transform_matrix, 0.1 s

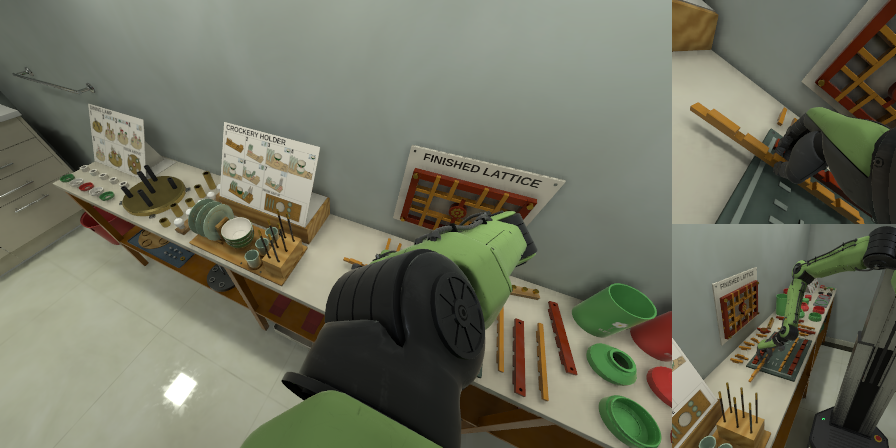R 134 -561 59, -2 -8 -100, 3 -100 8, 7, tips 16 35 124, 23 57 125, 7 57 125, -10 37 63. Base. Head -65 48. Camera 92 -72 821, 28 -61 -74, -91 -42 1
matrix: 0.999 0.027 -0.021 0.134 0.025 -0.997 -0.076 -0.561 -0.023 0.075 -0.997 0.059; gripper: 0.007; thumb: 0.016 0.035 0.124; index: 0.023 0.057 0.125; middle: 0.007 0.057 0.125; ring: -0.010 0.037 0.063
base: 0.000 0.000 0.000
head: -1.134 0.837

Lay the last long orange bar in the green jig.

matrix: 1.000 0.026 -0.014 0.129 0.025 -0.997 -0.072 -0.561 -0.015 0.072 -0.997 0.060; gripper: 0.000; thumb: 0.017 0.054 0.117; index: 0.022 0.049 0.122; middle: 0.006 0.047 0.121
base: -0.046 0.000 0.000
head: -1.131 0.838
